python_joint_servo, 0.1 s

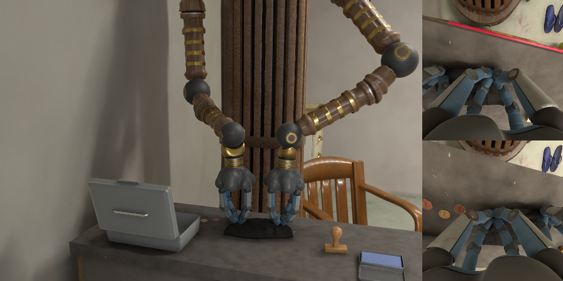R joints -88 0 50 82 4 -81 -20, 431 48 21, -2 7 -100, 55 84 5, 5, tips 0 -10 179, 13 0 180, 0 14 180, -13 1 179. L joints 64 49 -139 98 35 -57 35, 400 185 20, 1 -7 -100, -84 54 -5, 2, tips 0 10 179, 12 0 180, 0 -12 180, -15 -1 178. Torso joints 685. Camera 1720 426 577, -92 -33 -21, -34 94 -1
right.servo_j([-1.535, -0.004, 0.878, 1.439, 0.065, -1.406, -0.348])
right.gripper.move(0.005)
right.move_thumb(0.000, -0.010, 0.179)
right.move_index(0.013, 0.000, 0.180)
right.move_middle(0.000, 0.014, 0.180)
right.move_ring(-0.013, 0.001, 0.179)
left.servo_j([1.120, 0.857, -2.426, 1.702, 0.615, -1.001, 0.612])
left.gripper.move(0.002)
left.move_thumb(0.000, 0.010, 0.179)
left.move_index(0.012, 0.000, 0.180)
left.move_middle(0.000, -0.012, 0.180)
left.move_ring(-0.015, -0.001, 0.178)
torso.move(0.685)

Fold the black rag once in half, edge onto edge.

right.servo_j([-1.536, -0.008, 0.875, 1.450, 0.069, -1.417, -0.344])
right.gripper.move(0.000)
right.move_thumb(0.000, 0.023, 0.154)
right.move_index(-0.034, 0.000, 0.140)
right.move_middle(0.000, -0.031, 0.141)
right.move_ring(0.031, 0.000, 0.141)
left.servo_j([1.119, 0.865, -2.426, 1.712, 0.620, -1.004, 0.606])
left.gripper.move(0.000)
left.move_thumb(0.000, -0.022, 0.155)
left.move_index(-0.035, 0.000, 0.140)
left.move_middle(0.000, 0.033, 0.140)
left.move_ring(0.027, 0.000, 0.144)
